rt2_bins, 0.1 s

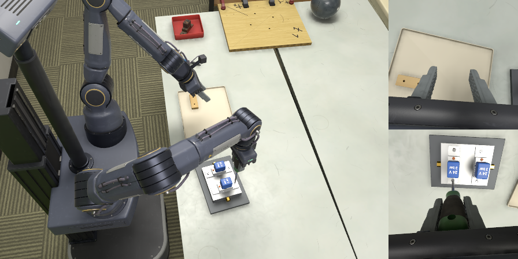R 518 -136 198, 0 0 -100, -29 96 0, 32. L 458 207 166, 54 1 -84, 14 -99 8, 51. Base. Camera 301 -703 1220, 7 57 -82, 99 -13 0

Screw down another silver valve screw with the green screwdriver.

0 128 128 128 128 128 168 253 128 128 128 128 128 128 138 128 128 128
